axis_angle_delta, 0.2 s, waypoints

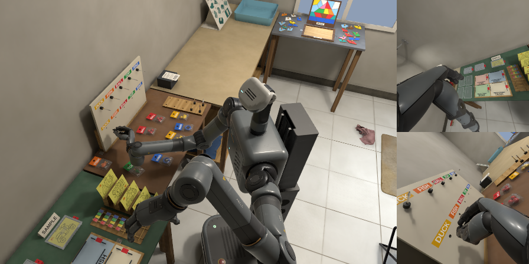R 674 -416 931, 84 -54 0, -54 -84 0, 7, tips 17 36 123, 25 60 124, 6 59 124, -13 54 121. L 466 387 1355, 0 0 -100, -100 0 0, 96, tips 17 13 122, 29 -106 123, 6 -107 125, -18 -107 121. Base. Camera 414 777 2098, -11 -69 -71, -99 15 1

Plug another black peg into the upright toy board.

right position: 2.0 -0.8 0.0; rotation: 0.76 0.65 -0.01 0.4; gripper: 0.0; thumb: 0.2 1.2 -0.4; index: -0.1 -0.8 -0.3; middle: 0.0 -0.4 -0.1; ring: 0.0 0.0 0.0
left position: 0.0 0.0 -0.1
base: 0.0 0.0 0.0
